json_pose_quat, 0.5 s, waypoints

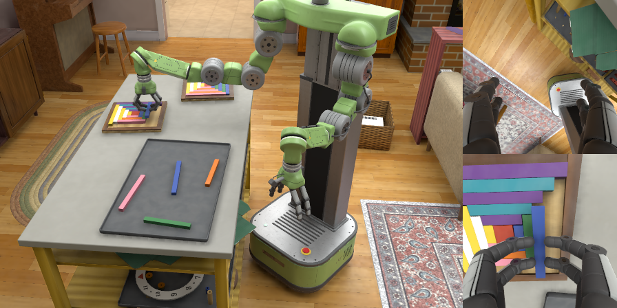R 438 -597 853, 0 0 -100, -72 69 0, 12, tips 18 -15 130, 18 14 130, -18 14 130, -18 -14 130. L 473 255 833, 0 1 -100, -19 -98 -1, 126, tips 18 74 147, 18 -74 147, -18 -74 147, -18 74 147. Base. Camera 1422 966 1848, -57 -59 -57, -71 70 -2
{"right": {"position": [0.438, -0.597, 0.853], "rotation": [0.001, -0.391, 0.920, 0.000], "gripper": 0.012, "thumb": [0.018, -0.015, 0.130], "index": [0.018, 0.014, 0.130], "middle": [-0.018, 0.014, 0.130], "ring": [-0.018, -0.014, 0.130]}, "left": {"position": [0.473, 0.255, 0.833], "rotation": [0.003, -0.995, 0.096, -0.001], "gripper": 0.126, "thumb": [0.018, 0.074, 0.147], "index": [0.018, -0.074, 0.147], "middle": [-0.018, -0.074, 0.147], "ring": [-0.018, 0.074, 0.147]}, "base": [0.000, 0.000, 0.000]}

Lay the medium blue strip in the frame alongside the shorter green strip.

{"right": {"position": [0.438, -0.598, 0.826], "rotation": [0.001, -0.388, 0.922, 0.000], "gripper": 0.000, "thumb": [0.018, -0.012, 0.128], "index": [0.018, 0.008, 0.127], "middle": [-0.018, 0.008, 0.127], "ring": [-0.018, -0.006, 0.125]}, "left": {"position": [0.473, 0.256, 0.833]}}
